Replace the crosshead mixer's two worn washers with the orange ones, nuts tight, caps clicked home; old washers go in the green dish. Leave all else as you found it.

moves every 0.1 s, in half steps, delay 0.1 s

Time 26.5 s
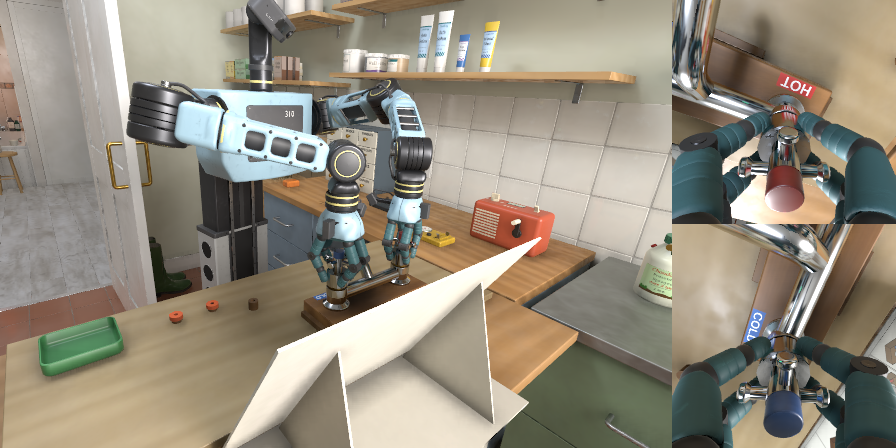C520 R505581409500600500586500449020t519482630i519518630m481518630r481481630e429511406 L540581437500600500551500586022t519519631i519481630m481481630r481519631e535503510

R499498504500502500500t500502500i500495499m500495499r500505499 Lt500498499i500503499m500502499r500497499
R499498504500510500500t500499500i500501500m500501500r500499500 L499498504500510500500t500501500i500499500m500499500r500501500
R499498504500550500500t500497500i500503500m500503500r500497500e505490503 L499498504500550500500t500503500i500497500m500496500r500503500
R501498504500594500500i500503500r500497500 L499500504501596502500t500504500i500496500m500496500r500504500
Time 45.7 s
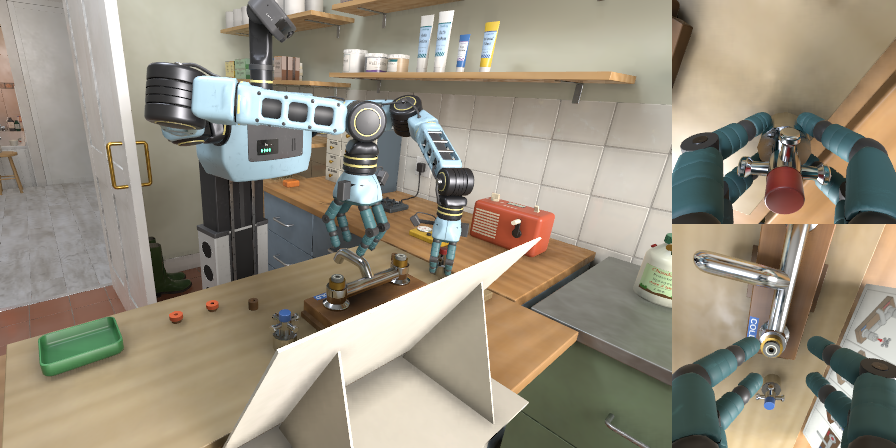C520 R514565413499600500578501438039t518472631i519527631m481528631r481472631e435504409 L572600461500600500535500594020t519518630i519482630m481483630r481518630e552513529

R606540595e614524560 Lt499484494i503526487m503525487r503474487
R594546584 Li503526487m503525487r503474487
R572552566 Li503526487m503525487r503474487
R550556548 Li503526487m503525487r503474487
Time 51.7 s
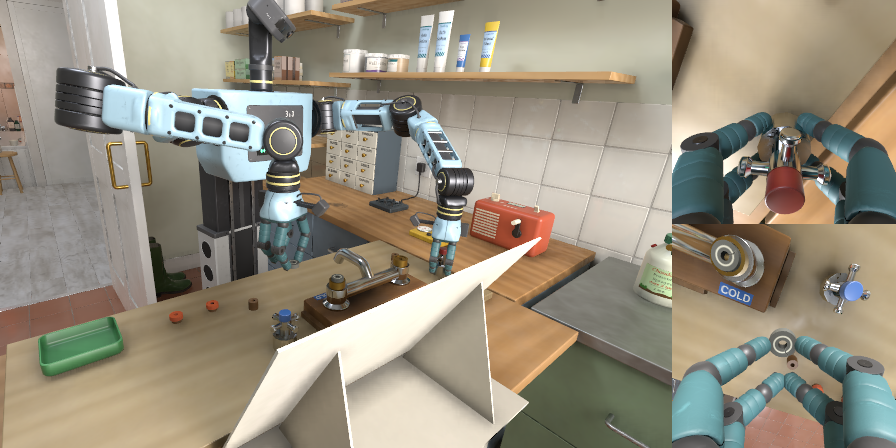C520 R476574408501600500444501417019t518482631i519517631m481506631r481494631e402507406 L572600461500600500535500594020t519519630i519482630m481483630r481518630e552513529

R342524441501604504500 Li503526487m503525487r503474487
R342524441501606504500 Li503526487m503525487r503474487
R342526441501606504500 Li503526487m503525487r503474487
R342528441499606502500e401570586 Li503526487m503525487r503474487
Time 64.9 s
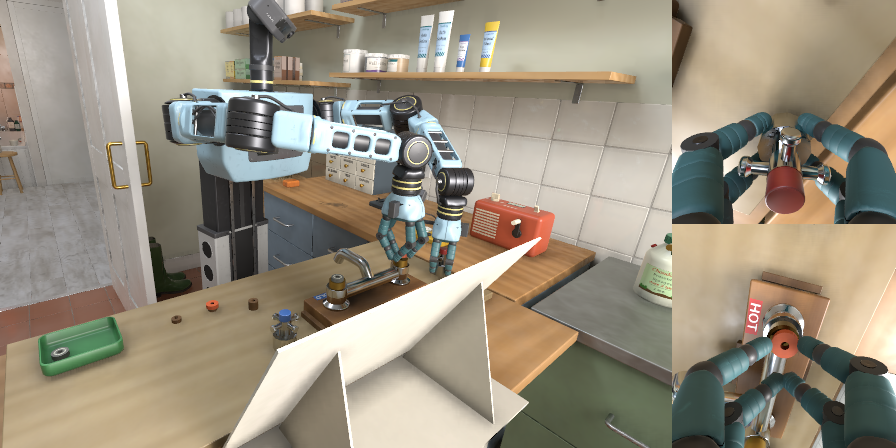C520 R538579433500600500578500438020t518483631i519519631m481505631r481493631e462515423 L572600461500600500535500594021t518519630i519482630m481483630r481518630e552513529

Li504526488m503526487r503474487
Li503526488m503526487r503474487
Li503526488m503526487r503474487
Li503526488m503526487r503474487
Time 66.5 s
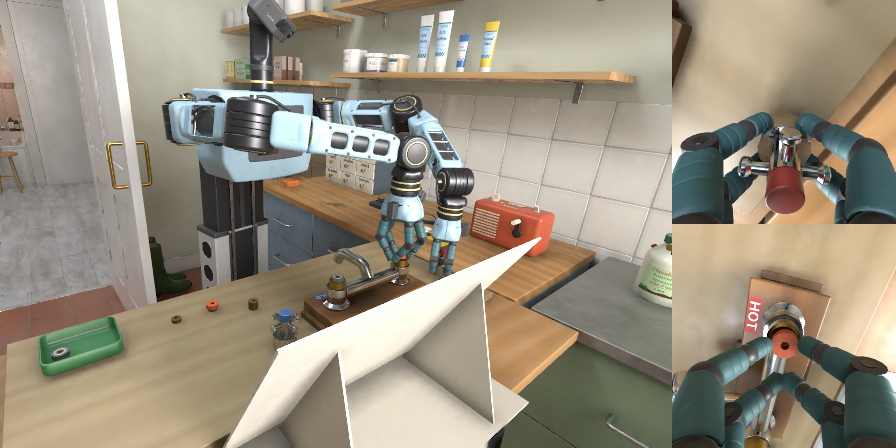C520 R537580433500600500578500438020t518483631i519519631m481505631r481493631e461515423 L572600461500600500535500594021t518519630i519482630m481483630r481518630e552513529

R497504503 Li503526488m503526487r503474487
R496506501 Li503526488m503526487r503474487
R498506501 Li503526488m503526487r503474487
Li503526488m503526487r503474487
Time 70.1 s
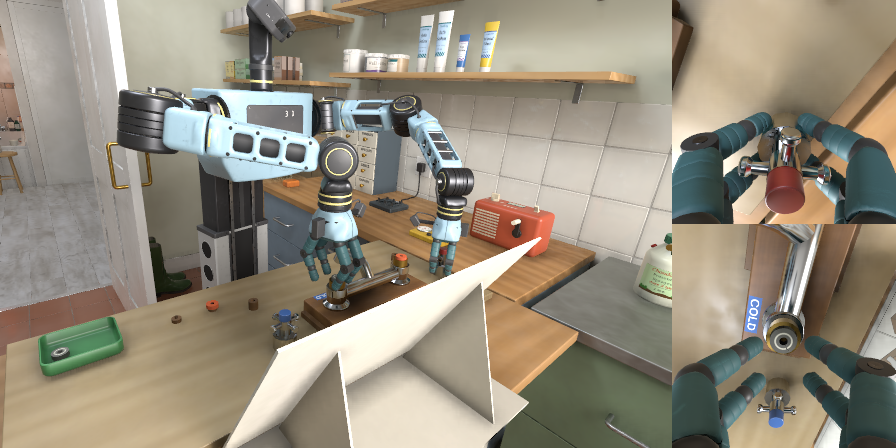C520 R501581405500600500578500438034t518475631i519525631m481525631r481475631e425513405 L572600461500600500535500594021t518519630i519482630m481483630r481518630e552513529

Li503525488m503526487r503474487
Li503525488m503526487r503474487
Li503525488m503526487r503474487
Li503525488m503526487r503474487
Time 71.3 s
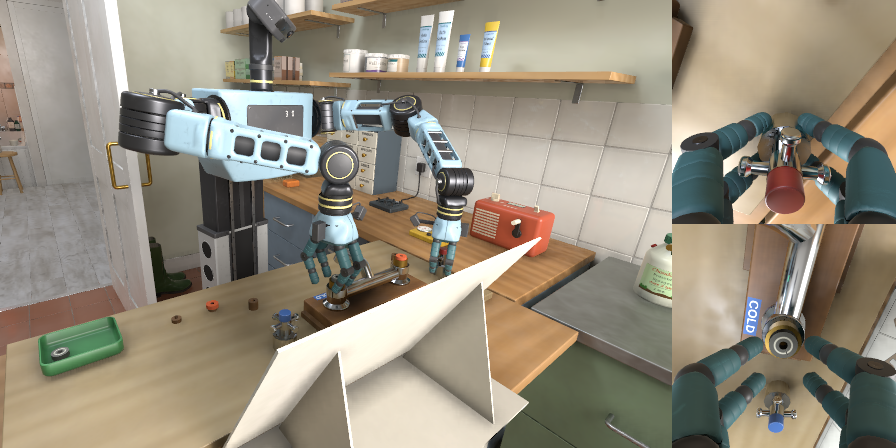C520 R502582405500600500578500438034t518475631i519525631m481525631r481475631e425514405 L572600461500600500535500594021t518519630i519482630m481483630r481518630e552513529

Li503525488m503526487r503474487
Li503525488m503526487r503474487
Rt500505500i500495500m500495500r500505500 Li503525488m503526487r503474487
Li503525488m503526487r503474487
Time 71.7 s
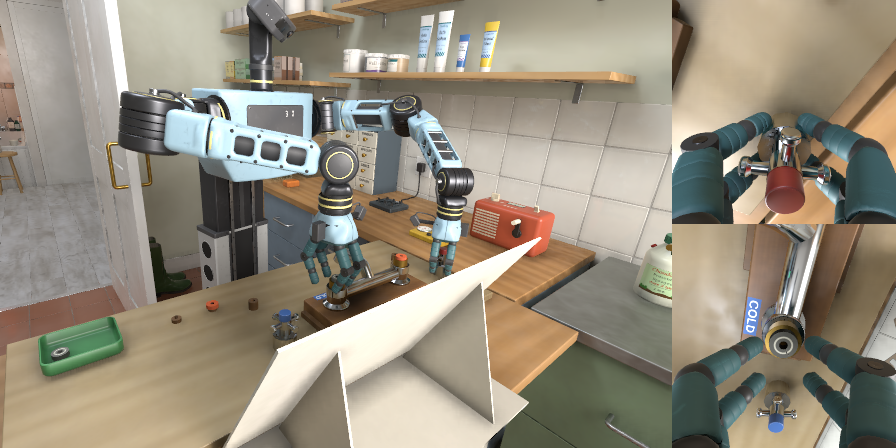C520 R502582405500600500578500438034t518475631i519525631m481525631r481475631e425514405 L572600461500600500535500594021t518519630i519482630m481483630r481518630e552513529

Rt500505500i500495500m500495500r500505500 Li503525488m503526487r503474487
Rt500505500i500495500m500495500r500505500 Li503525488m503526487r503474487
Rt501500500i500494500m500495500r500505500 Li503525488m503526487r503474487
Rt500499500i500499500m500495500r500505500 Li503525488m503526487r503474487
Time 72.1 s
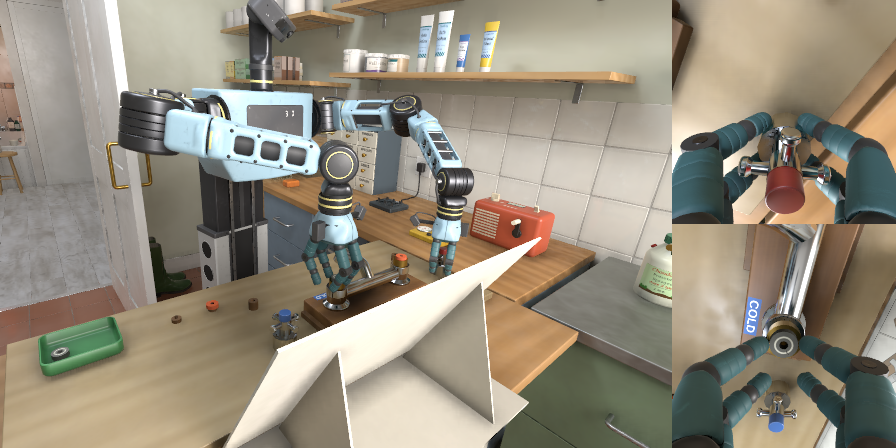C520 R502581405500600500578500438024t518480632i519520632m481519631r481481631e425514405 L572600461500600500535500594021t518519630i519482630m481483630r481518630e552513529

R499500502m500495500r500505500 Li503525488m503526487r503474487
Rm500495500r500505500 Li503525488m503526487r503474487
Ri500500499m500495500r500505500 Li503525488m503526487r503474487
Rm500495500r500505500 Li503525488m503526487r503474487
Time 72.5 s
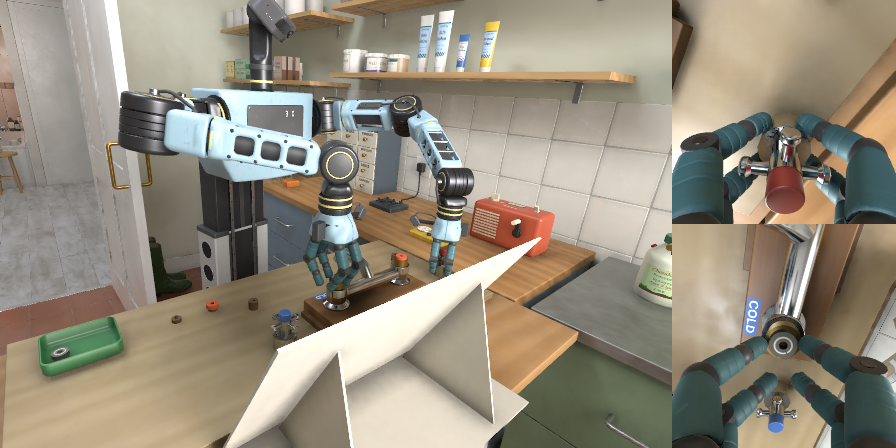C520 R502581405500600500578500438026t518479631i519520632m481513631r481487631e425514405 L572600461500600500535500594021t518519630i519482630m481483630r481518630e552513529

Rm500495500r500505500 Li503525488m503526487r503474487
Rm500495500r500505500 Li503525488m503526487r503474487
Rm500495500r500505500 Li503525488m503526487r503474487
Rt500503499i500497499m500498499r500502499 Li503525488m503526487r503474487
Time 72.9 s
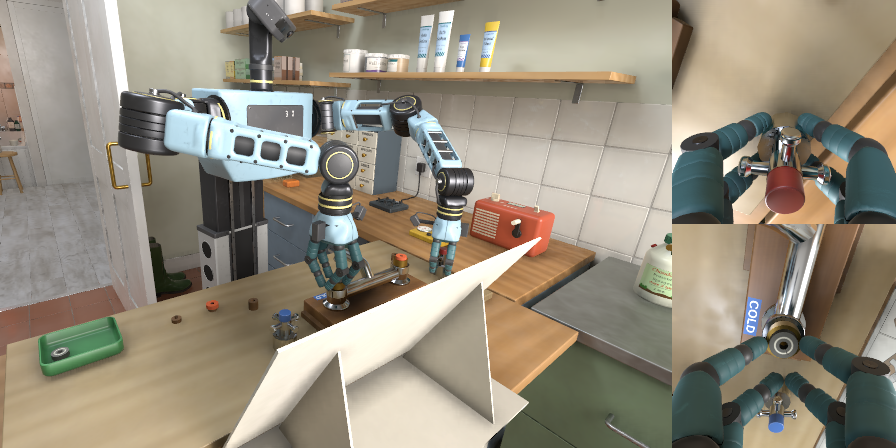C520 R502582405500600500578500438026t518479631i519521631m481508631r481492631e425514405 L572600461500600500535500594021t518519630i519482630m481483630r481518630e552513529

Rt500506498i500493498m500495497r500505497 Li503525488m503526487r503474487
Li503525488m503526487r503474487
R499498502i500493498m500495497r500505497 Li503525488m503526487r503474487
R499496502i500495499m500495498r500505498 Li503525488m503526487r503474487
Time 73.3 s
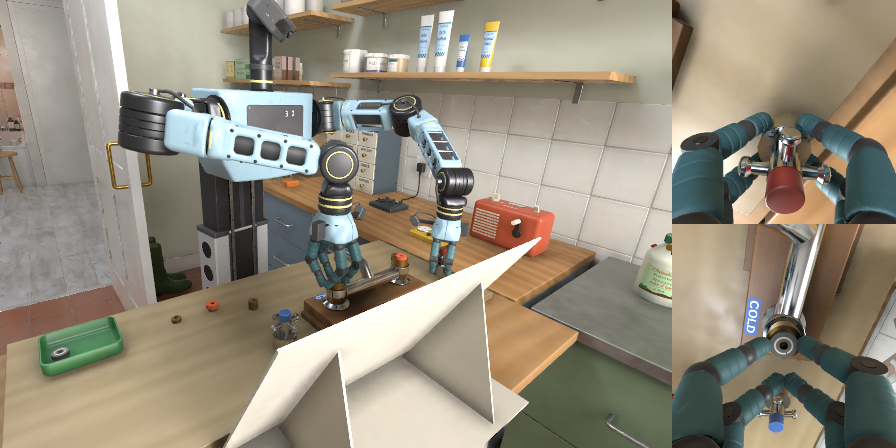C520 R502581405500600500578500438020t518482630i519518630m481507630r481494630e425514405 L572600461500600500535500594021t518519630i519482630m481483630r481518630e552513529

R499488502 Li503525488m503526487r503474487
R499476502500502500500e507488502 Li503525488m503526487r503474487
R489462499500514500500e496480501 Li503525488m503526487r503474487
R474450497500536500500 Li503525488m503526487r503474487
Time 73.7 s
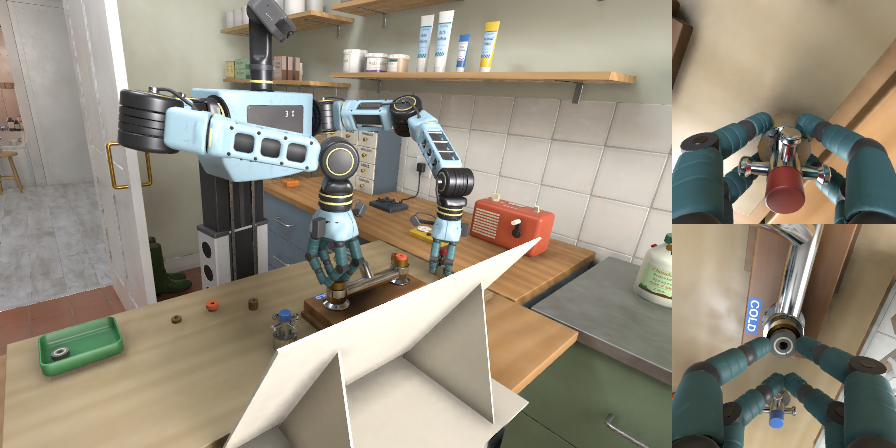C520 R502579405500600500578500437019t518482630i519517630m481506630r481494630e425513405 L572600461500600500535500594021t518519630i519482630m481483630r481518630e552513529

R447450491500564500500 Li503525488m503526487r503474487
R417460481500590500500 Li503525488m503526487r503474487
R390476475500608500500 Li503525488m503526487r503474487
R372490470501620502500 Li503525488m503526487r503474487
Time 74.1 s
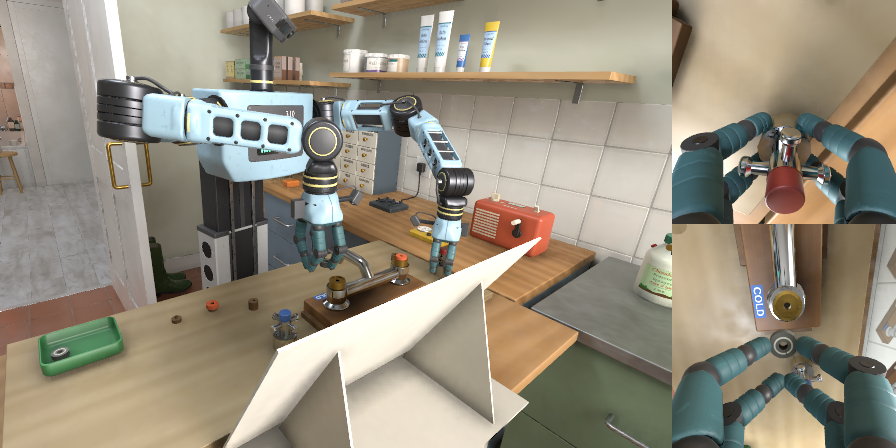C520 R493572403501600500549499413019t518482630i519517630m481506630r481494630e418510404 L572600461500600500535500594021t518519630i519482630m481483630r481518630e552513529

R363502468501624502500 Li503525488m503526487r503474487
R361510469501626502500 Li503525488m503526487r503474487
R364516470501628502500 Li503525488m503526487r503474487
R364520470501628502500 Li503525488m503526487r503474487
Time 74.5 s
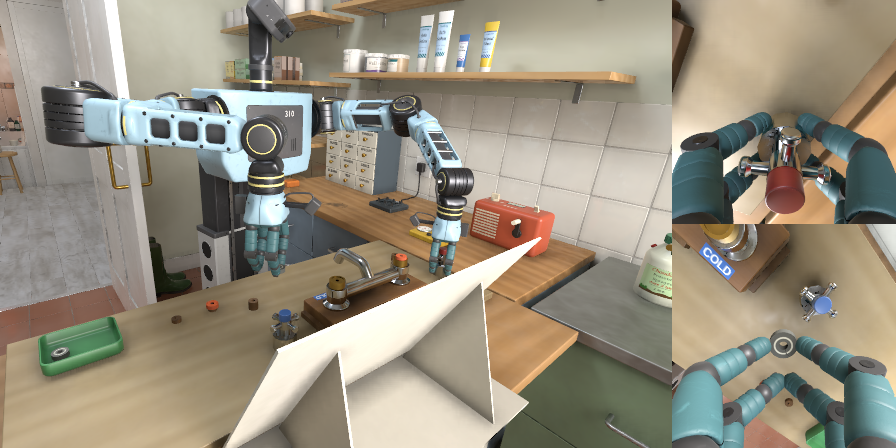C520 R470572397501600500480500402019t518482630i519517630m481506630r481494630e396513406 L572600461500600500535500594021t518519630i519482630m481483630r481518630e552513529

R364522470501628502500 Li503525488m503526487r503474487
R364526470501628502500 Li503525488m503526487r503474487
R364528470501628502500 Li503525488m503526487r503474487
R365532470501628502500e417536571 Li503525488m503526487r503474487
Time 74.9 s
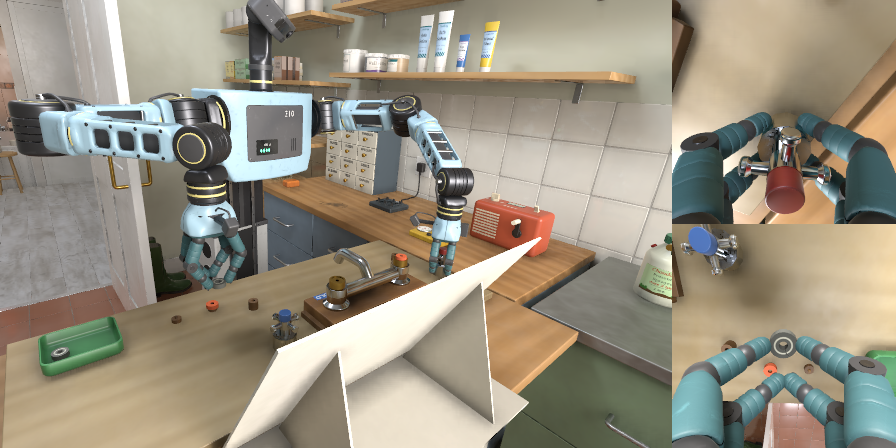C520 R448576392501600500418501442019t518482630i519517630m481506630r481494630e376519415 L572600461500600500535500594021t518519630i519482630m481483630r481518630e552513529

R365532470501626502500e424538573 Li503525488m503526487r503474487
R368534471501626502500 Li503525488m503526487r503474487
R372536472501622502500 Li503525488m503526487r503474487
R379536474499616502500 Li503525488m503526487r503474487
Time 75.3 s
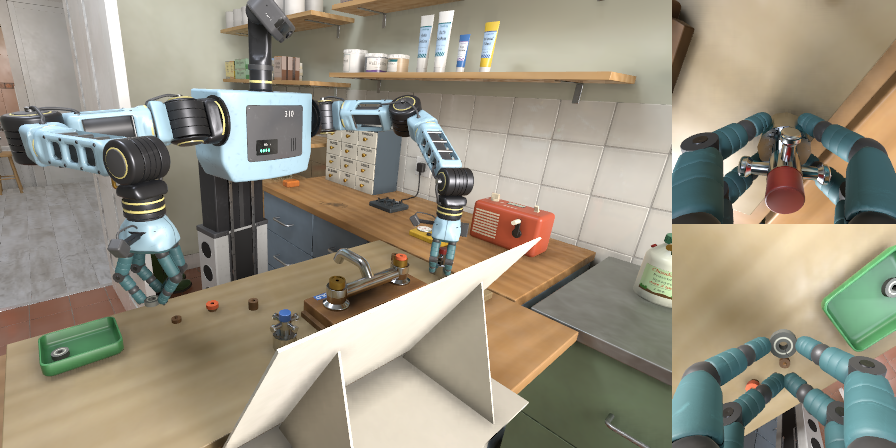C520 R425582386501600501401501512019t518482630i519517630m481506630r481494630e362525427 L571600461500600500535500594021t518519630i519482630m481483630r481518630e552513529

R393534478499602502500e468520552 Li503525488m503526487r503474487
R409530482499586502500 Li503525488m503526487r503474487
R429526486501568502500 Li503525488m503526487r503474487
R447522491501552502500 Li503525488m503526487r503474487
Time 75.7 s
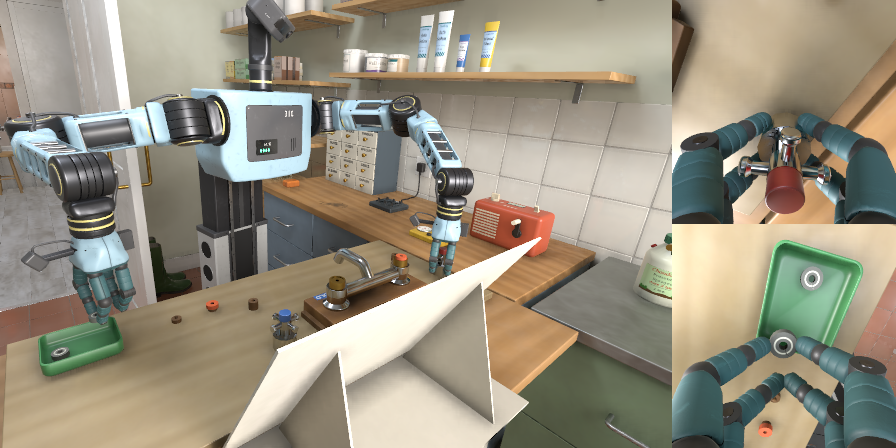C520 R408587382501600500424500565019t518482630i519517630m481506630r481494630e355528437 L571600461500600500535500594021t518519630i519482630m481483630r481518630e552513529

R467516495501534502500 Li503525488m503526487r503474487
R483508499499520502500 Li503525488m503526487r503474487
R494502502498508501500 Li503525488m503526487r503474487
R499498502 Li503525488m503526487r503474487
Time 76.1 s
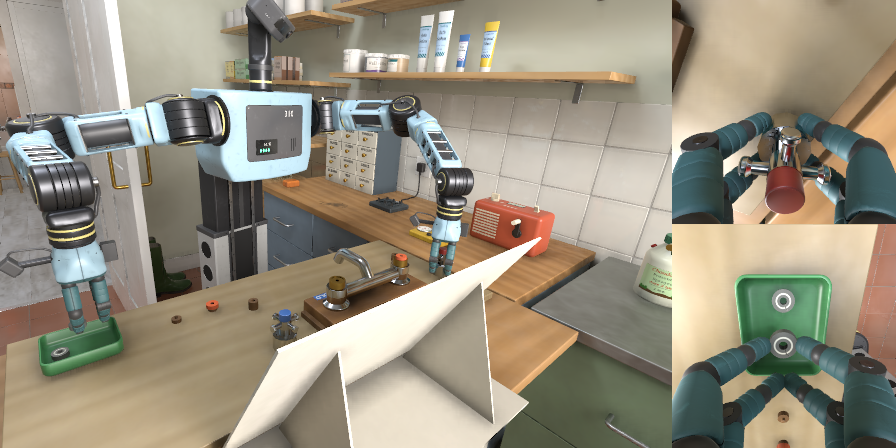C520 R402590381500600501438500579019t518482630i519517630m481506630r481494630e354529440 L572600461500600500535500594021t518519630i519482630m481483630r481518630e552513529

Li503525488m503526487r503474487
Li503525488m503526487r503474487
Li503525488m503526487r503474487
R499500502 Li503525488m503526487r503474487
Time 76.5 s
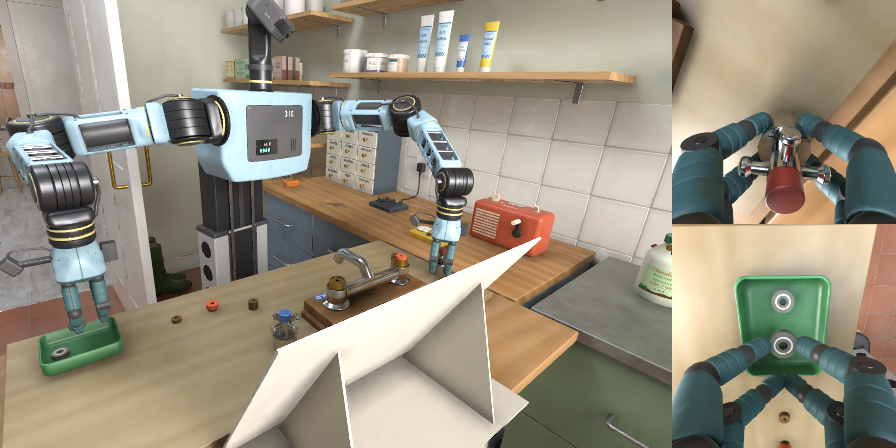C520 R402590381500600500439500579019t518482630i519517630m481506630r481494630e354529440 L572600461500600500535500594021t518519630i519482630m481483630r481518630e552513529

R501510502 Li503525488m503526487r503474487
R501522502500502500500 Li503525488m503526487r503474487
R501530502 Li503525488m503526487r503474487
R501532502 Li503525488m503526487r503474487
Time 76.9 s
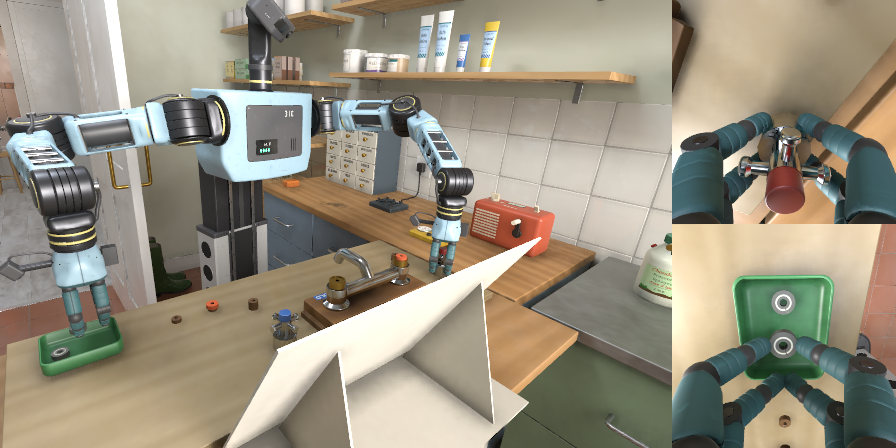C520 R403593381500600500439500579019t518482630i519517630m481506630r481494630e354529440 L572600461500600500535500594021t518519630i519482630m481483630r481518630e552513529

R499532502e503502495 Li503525488m503526487r503474487
R499530504e505508494 Li503525488m503526487r503474487
R499524504e505508494 Li503525488m503526487r503474487
R499518504e503500495 Li503525488m503526487r503474487
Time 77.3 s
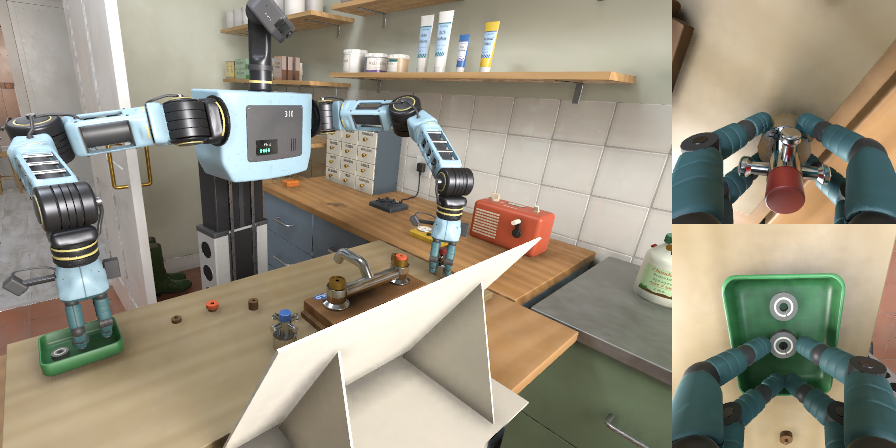C520 R403598381500600500439500580019t518482630i519517630m481506630r481494630e355529439 L572600461500600500535500594021t518519630i519482630m481483630r481518630e552513529

Re503498495 Li503525488m503526487r503474487
Li503525488m503526487r503474487
Li503525488m503526487r503474487
Li503525488m503526487r503474487
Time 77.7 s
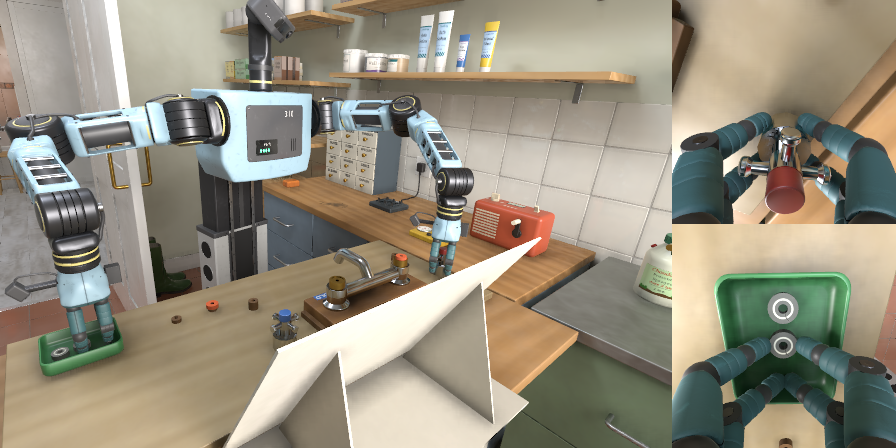C520 R403600381500600500439500580019t518482630i519517630m481506630r481494630e355529439 L572600461500600500535500594021t518519630i519482630m481483630r481518630e552513529

Li503525488m503526487r503474487
R501498502 Li503525488m503526487r503474487
Rt500502500i500497499m500497499r500503499 Li503525488m503526487r503474487
Rt500501500i500499500m500499500r500501500 Li503525488m503526487r503474487
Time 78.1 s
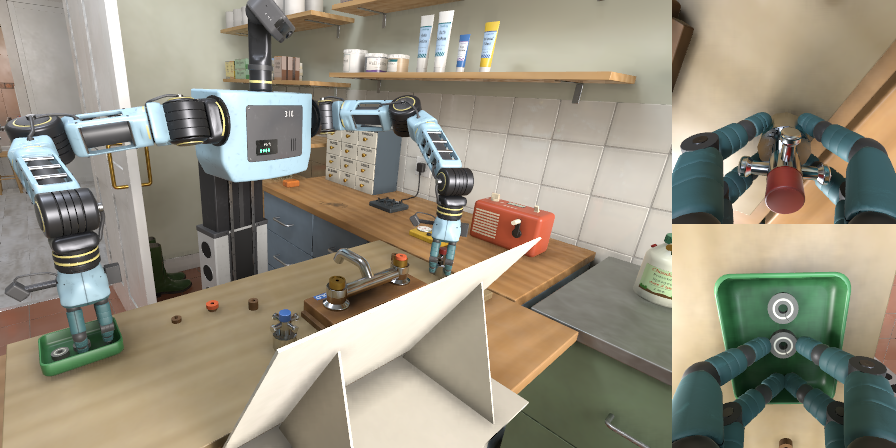C520 R403600381500600500439500580019t518482630i519517630m481506630r481494630e355529439 L572600461500600500535500594021t518519630i519482630m481483630r481518630e552513529

Rt500498500i500502500m500502500r500498500 Li503525488m503526487r503474487
Rt500496500i500504500m500504500r500496500 Li503525488m503526487r503474487
Rt500493500i500507500m500509500r500491500 Li503525488m503526487r503474487
Rt500493500i500507500m500516500r500484500 Li503525488m503526487r503474487
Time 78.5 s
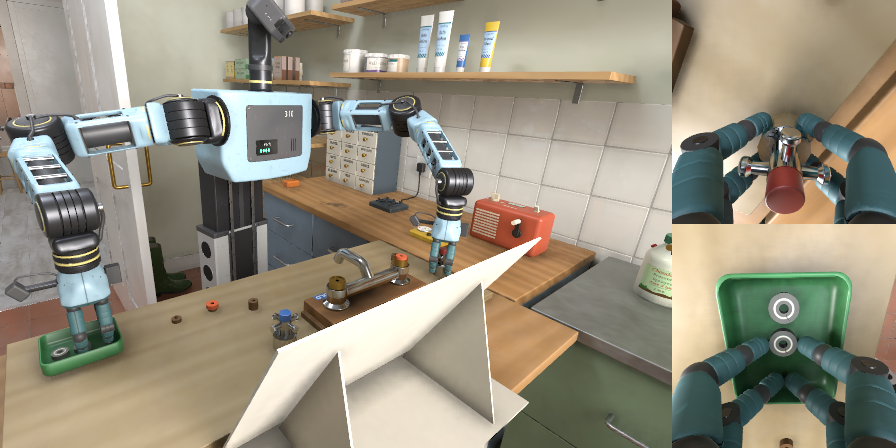C520 R403600380500600500439500580025t518479630i519520630m481509631r481491631e355529439 L572600461500600500535500594021t518519630i519482630m481483630r481518630e552513529

Rt500498500i500504500 Li503525488m503526487r503474487
Rm500510500r500490500 Li503525488m503526487r503474487
R499494502t500501500 Li503525488m503526487r503474487
R499484502 Li503525488m503526487r503474487
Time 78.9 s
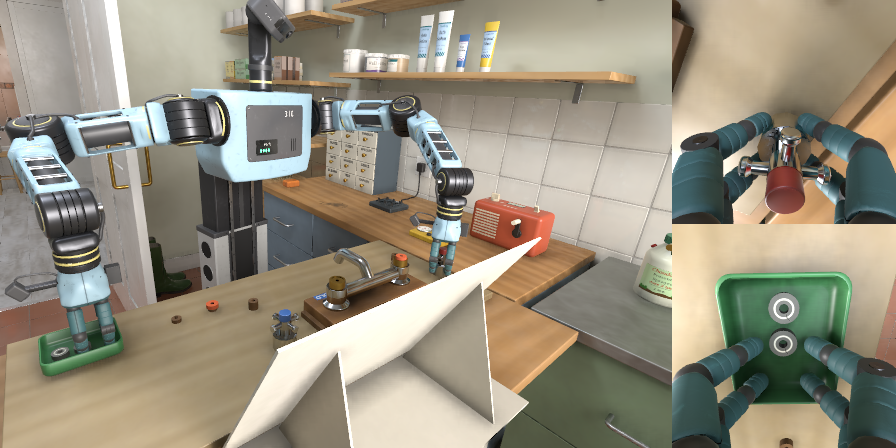C520 R403600380500600500439500580033t518475630i519525631m481523631r481477631e355529439 L572600461500600500535500594021t518519630i519482630m481483630r481518630e552513529

R502470508 Li503525488m503526487r503474487
R513458515 Li503525488m503526487r503474487
R531452528 Li503525488m503526487r503474487
R556456546e503500495 Li503525488m503526487r503474487
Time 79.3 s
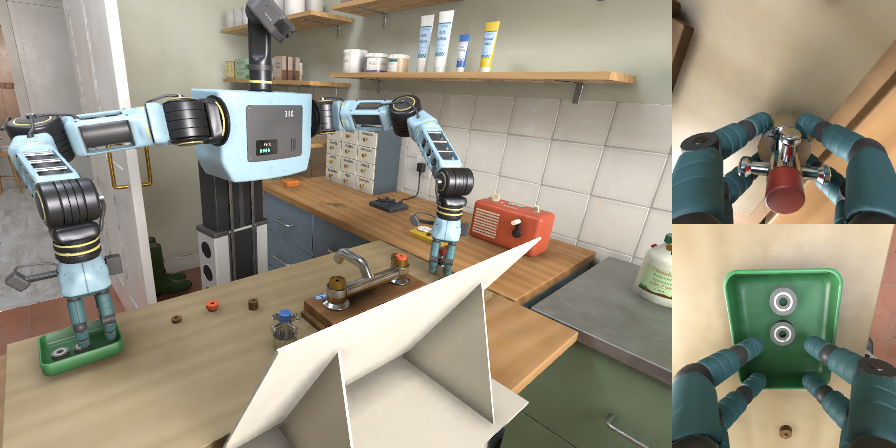C520 R404595382500600500439500580033t518476630i519525631m481525631r481476631e354529439 L572600461500600500535500594021t518519630i519482630m481483630r481518630e552513529

R580466564e508498485 Li503525488m503526487r503474487
R598478577e517498472 Li503525488m503526487r503474487
R610488586e523492460 Li503525488m503526487r503474487
R611496590e532488448 Li503525488m503526487r503474487
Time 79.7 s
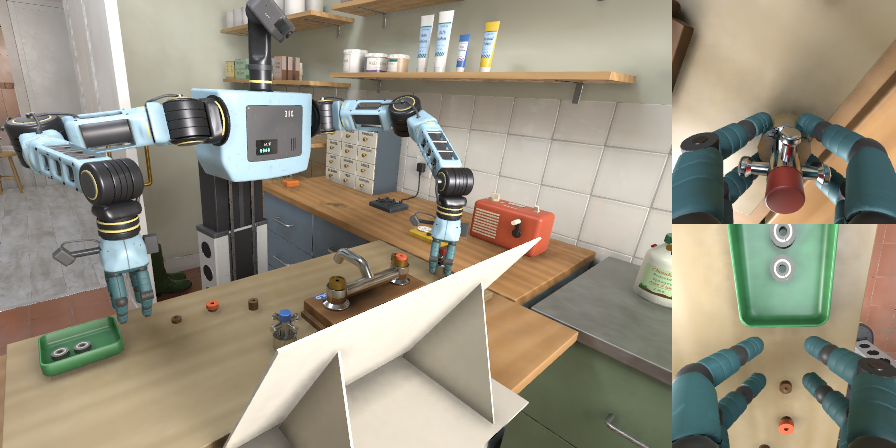C520 R417590392500600499439500580033t518475630i519525631m481525631r481476631e355528438 L572600461500600500535500594021t518519630i519482630m481483630r481518630e552513529

R608502589e542486439 Li503525488m503526487r503474487
R598506581 Li503525488m503526487r503474487
R587510572 Li503525488m503526487r503474487
R570512560 Li503525488m503526487r503474487
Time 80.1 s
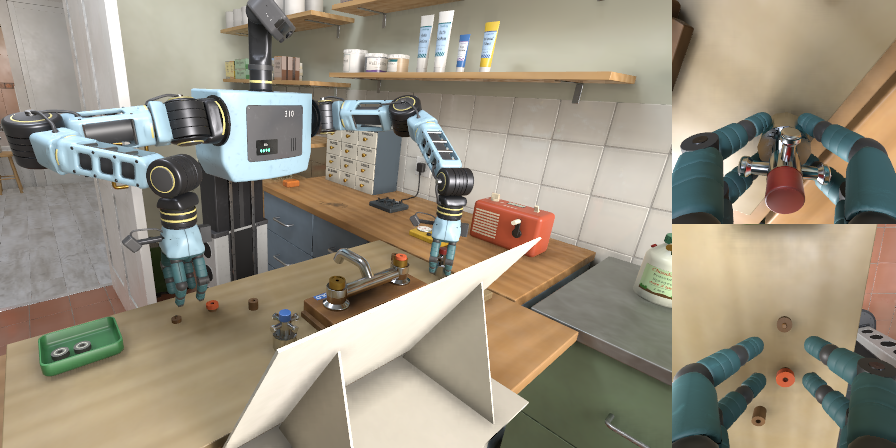C520 R435590405499600499439500580033t518475630i519525631m481525631r481476631e361526429 L572600461500600500535500594021t518519630i519482630m481483630r481518630e552513529

R557514550 Li503525488m503526487r503474487
R543516537 Li503525488m503526487r503474487
R529514527 Li503525488m503526487r503474487
Li503525488m503526487r503474487
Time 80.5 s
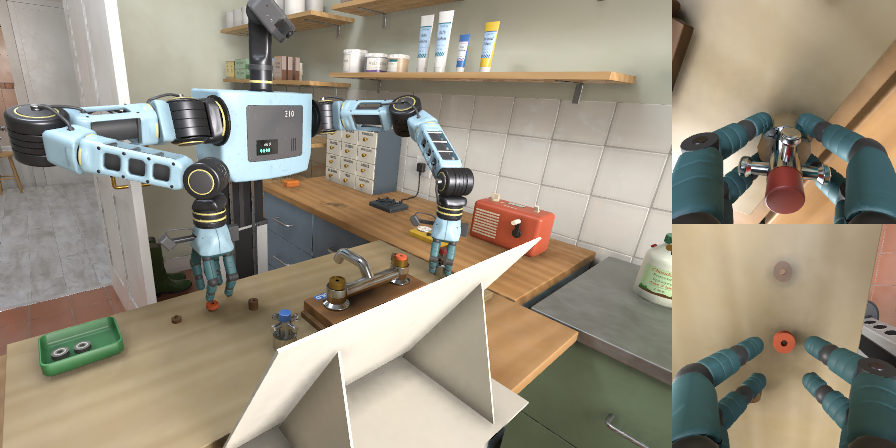C520 R444593413500600500439500580033t518475630i519525631m481525631r481476631e369523420 L572600461500600500535500594021t518519630i519482630m481483630r481518630e552513529

Li503525488m503526487r503474487
R501500504 Li503525488m503526487r503474487
Li503525488m503526487r503474487
Li503525489m503526487r503474487
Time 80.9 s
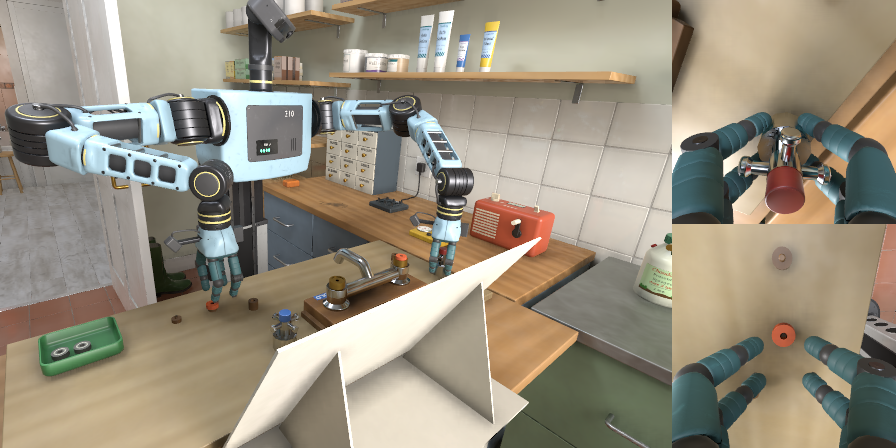C520 R446594414500600500439500580033t518475630i519525631m481525631r481476631e371522419 L572600461500600500535500594021t518519630i519482630m481483630r481518630e552513529

Li503525489m503526487r503474487
R499500502 Li503525488m503526487r503474487
R499506504 Li503525488m503526487r503474487
R499514504 Li503525488m503526487r503474487
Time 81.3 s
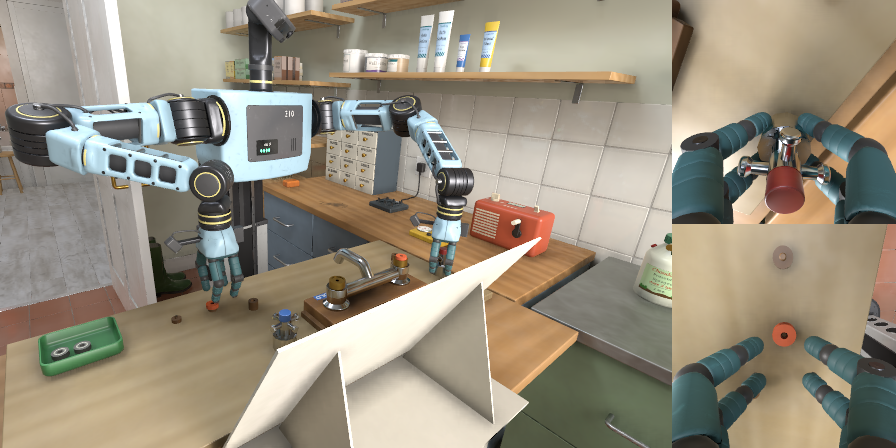C520 R446594414500600500439500580033t518475630i519525631m481525631r481476631e371522419 L572600461500600500535500594021t518519630i519482630m481482630r481518630e552513529

R501522504 Li503525488m503526487r503474487
R501526502 Li503525488m503526487r503474487
R501524502 Li503525488m503526487r503474487
R499518502 Li503525488m503526487r503474487
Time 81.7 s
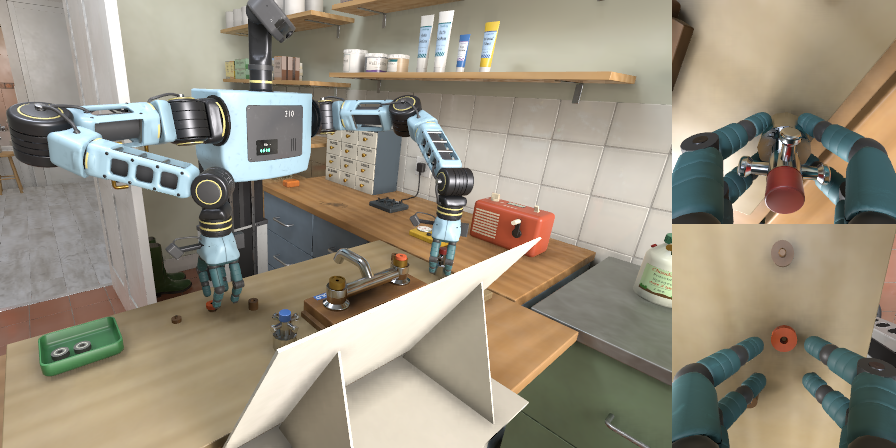C520 R446598414500600500439500580033t518475630i519525631m481525631r481476631e372522418 L572600461500600500535500594021t518519630i519482630m481482630r481518630e552513529

R499510502 Li503525488m503526487r503474487
Li503525488m503526487r503474487
Lt499483493i503525488m503526487r503474487
Li503525488m503526487r503474487
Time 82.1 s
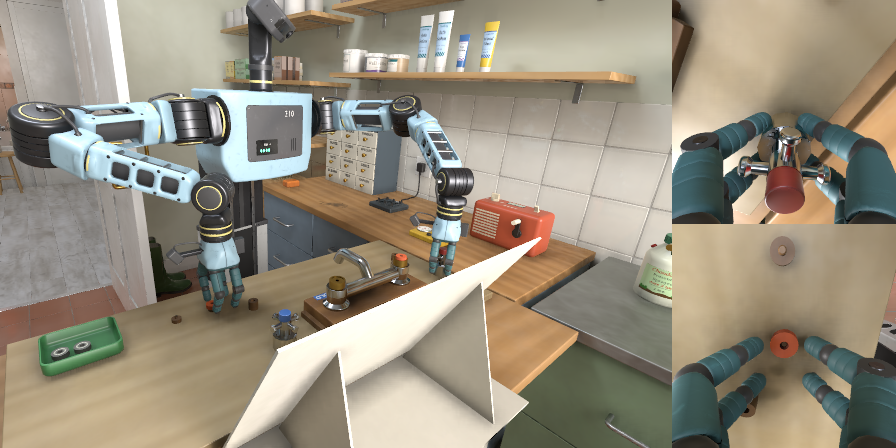C520 R446600414500600500439500580033t518475630i519525631m481525631r481476631e373522417 L572600461500600500535500594021t518519630i519482630m481482630r481518630e552513529

Li503525488m503526487r503474487
Li503525489m503526487r503474488
Rm500499500 Li503525489m503526487r503474488
Rt500504500i500496500m500496500r500504500 Li503525489m503526487r503474488
